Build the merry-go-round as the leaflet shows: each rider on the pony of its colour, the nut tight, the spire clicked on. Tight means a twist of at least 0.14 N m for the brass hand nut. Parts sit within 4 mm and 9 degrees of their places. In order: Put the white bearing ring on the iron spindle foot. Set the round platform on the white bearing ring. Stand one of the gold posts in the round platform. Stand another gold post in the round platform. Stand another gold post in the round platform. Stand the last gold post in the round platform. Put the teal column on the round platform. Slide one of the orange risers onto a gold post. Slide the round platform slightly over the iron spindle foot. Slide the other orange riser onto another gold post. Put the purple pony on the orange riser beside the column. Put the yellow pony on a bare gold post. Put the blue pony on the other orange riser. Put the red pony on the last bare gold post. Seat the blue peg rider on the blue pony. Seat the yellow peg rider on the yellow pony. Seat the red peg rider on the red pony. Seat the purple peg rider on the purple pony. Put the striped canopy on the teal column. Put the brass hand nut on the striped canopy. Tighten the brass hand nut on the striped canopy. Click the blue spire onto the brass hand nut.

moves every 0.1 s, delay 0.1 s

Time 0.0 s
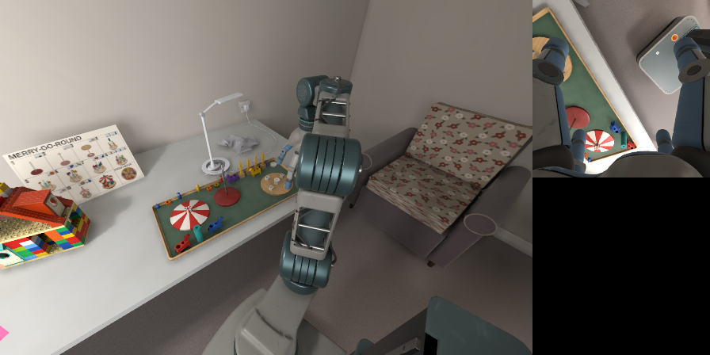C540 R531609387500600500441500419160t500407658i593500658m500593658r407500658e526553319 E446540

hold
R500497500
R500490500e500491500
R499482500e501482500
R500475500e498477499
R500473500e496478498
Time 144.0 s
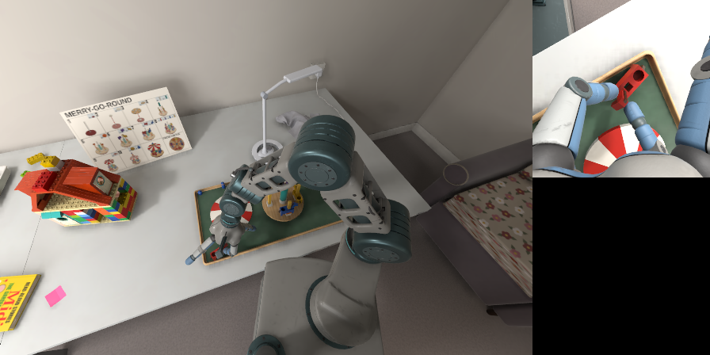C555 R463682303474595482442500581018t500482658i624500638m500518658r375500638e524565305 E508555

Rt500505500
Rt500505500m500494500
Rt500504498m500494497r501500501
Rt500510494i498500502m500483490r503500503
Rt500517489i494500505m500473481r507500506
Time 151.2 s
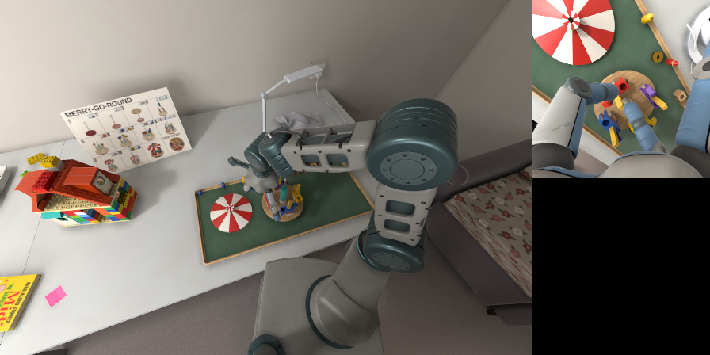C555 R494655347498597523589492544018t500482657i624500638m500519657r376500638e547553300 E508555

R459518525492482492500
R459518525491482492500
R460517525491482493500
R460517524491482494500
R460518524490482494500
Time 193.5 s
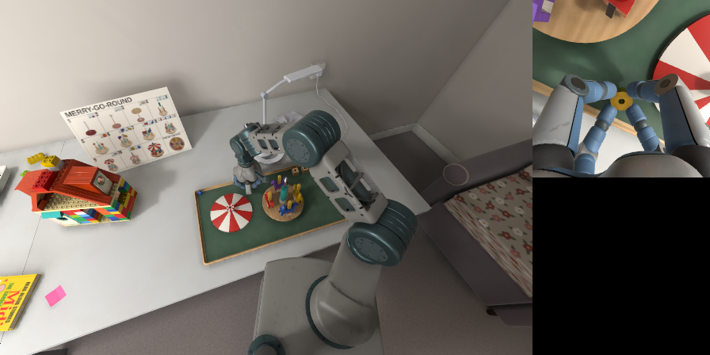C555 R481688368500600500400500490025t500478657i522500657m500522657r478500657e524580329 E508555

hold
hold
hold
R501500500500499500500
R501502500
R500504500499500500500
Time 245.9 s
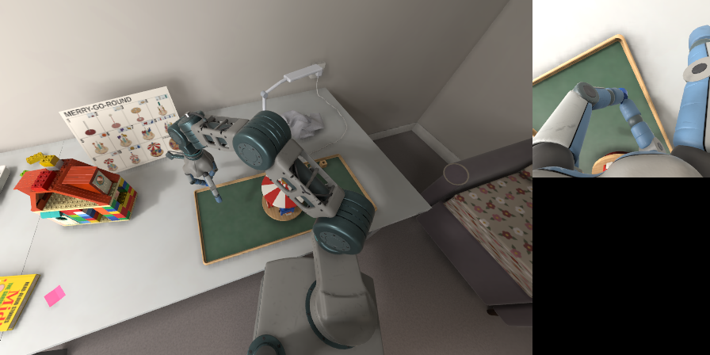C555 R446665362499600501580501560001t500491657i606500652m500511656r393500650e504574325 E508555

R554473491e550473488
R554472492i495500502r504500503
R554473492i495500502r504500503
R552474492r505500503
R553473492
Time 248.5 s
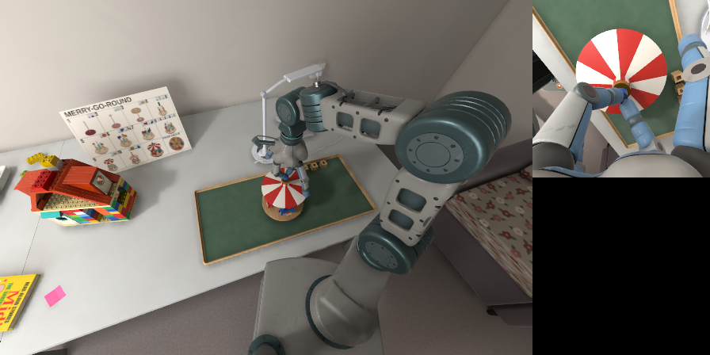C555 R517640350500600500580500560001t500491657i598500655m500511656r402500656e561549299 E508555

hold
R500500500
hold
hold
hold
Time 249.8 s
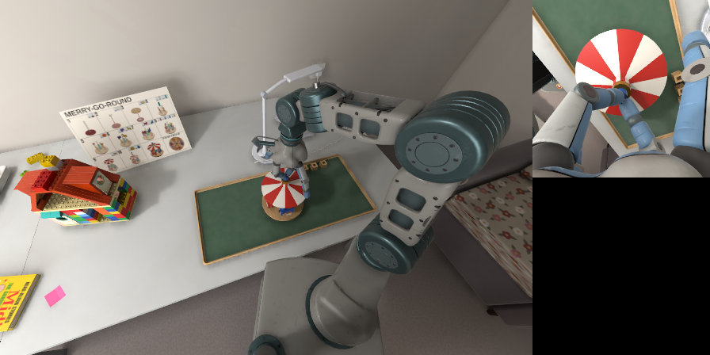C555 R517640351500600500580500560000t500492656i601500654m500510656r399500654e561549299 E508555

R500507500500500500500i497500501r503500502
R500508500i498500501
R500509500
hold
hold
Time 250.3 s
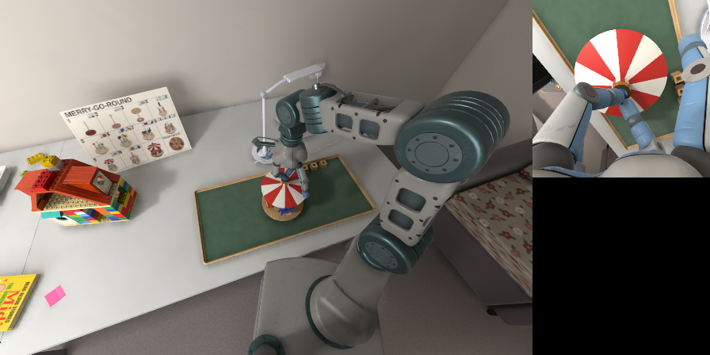C555 R517641351499600501580500560000t500492656i598500655m500510656r402500656e561549300 E508555

hold
R500505500
R500503500
R500500500
R500498500
hold
R500498500
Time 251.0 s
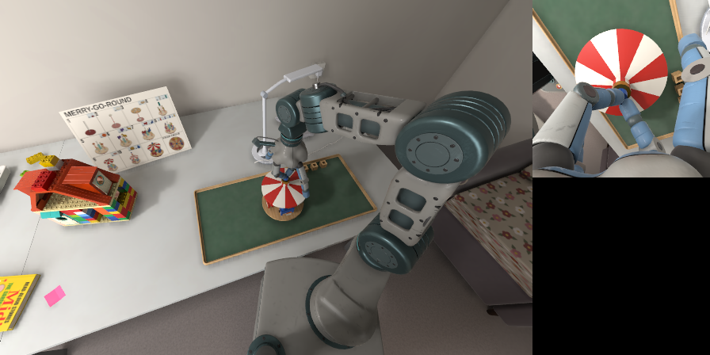C555 R517640350500600500580500560000t500492656i598500655m500510656r402500656e561549299 E508555

hold
hold
R500500500
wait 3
Rt500514492m500478486
Rt500502499m500496498
Rt500498500m500502500
Rt500496500m500504500
Rt500491500i505500498m500508500r495500498
Rt500480500i514500492m500523500r485500491
Rt500478501i515500491r485500491
Rt500484501i514500491m500516501r486500491
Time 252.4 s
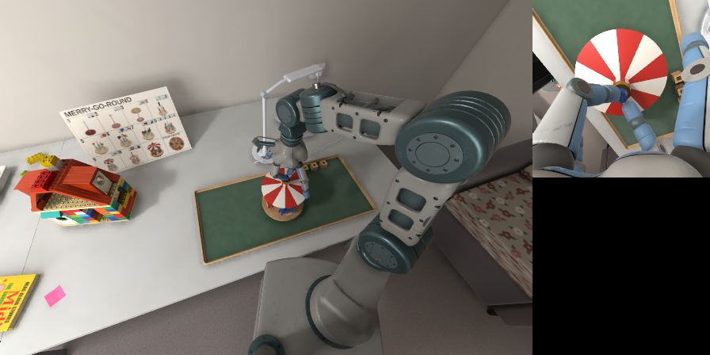C555 R517640350500600500580500560028t500477656i605500652m500524657r394500652e561549299 E508555

Ri513500491r486500490
Ri510500492r489500491
R500495500i508500493
R500484500r496500496
R500473500
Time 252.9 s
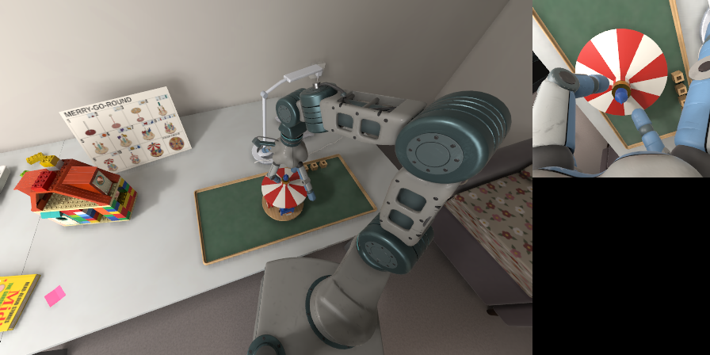C555 R517640350500600500580500560050t500466657i621500641m500534657r378500640e562549299 E508555

R500465499
R500462497i501500499
R501461495
R501466494
R501478495
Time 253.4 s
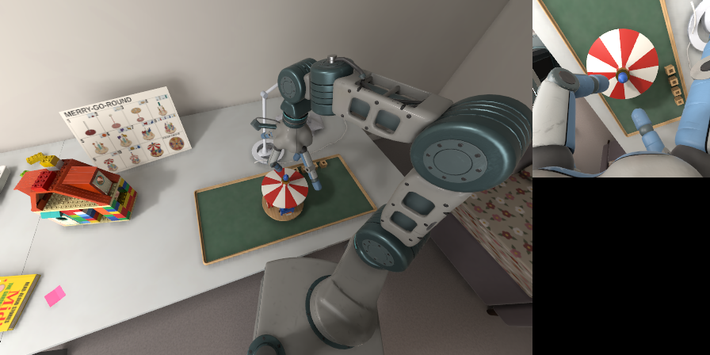C555 R518621349499600501580500560050t500466657i624500639m500534658r376500638e565548294 E508555

R500490497
R500496499
hold
hold
hold
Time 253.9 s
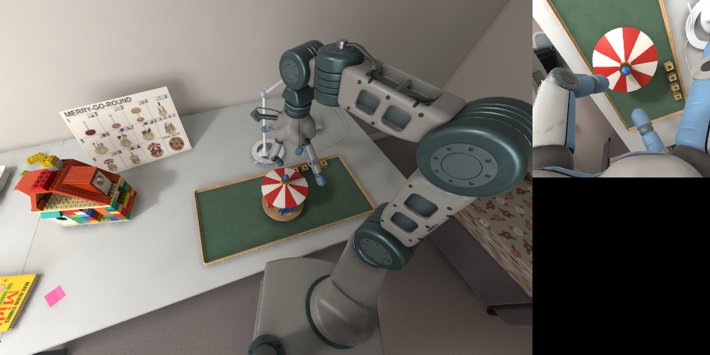C555 R518615348499600500580500560050t500466657i624500638m500534658r376500638e566548293 E508555

hold
hold
hold
hold
hold
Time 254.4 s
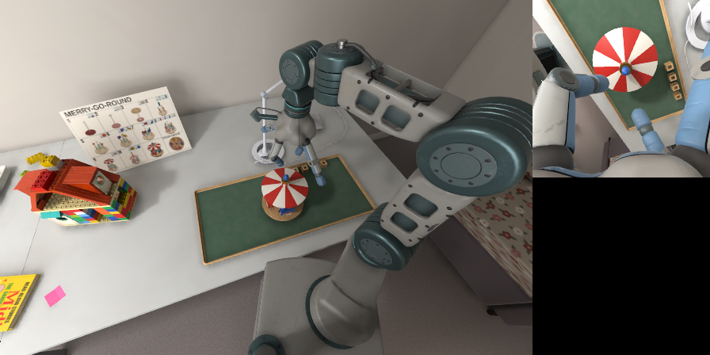C555 R518615348500600500580500560050t500466657i624500638m500534658r376500638e566548293 E508555

hold
hold
hold
hold
hold
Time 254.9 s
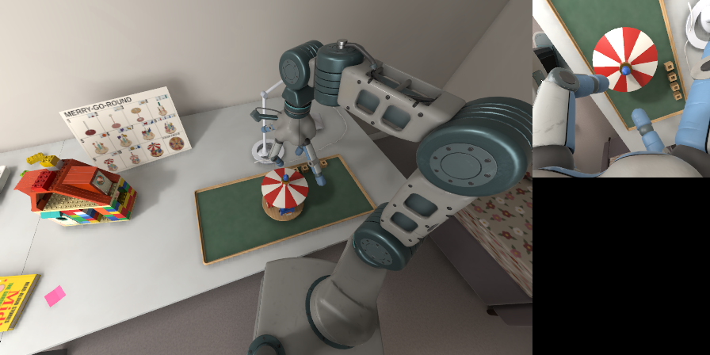C555 R518615348500600500580500560050t500466657i624500638m500534658r376500638e566548293 E508555

done
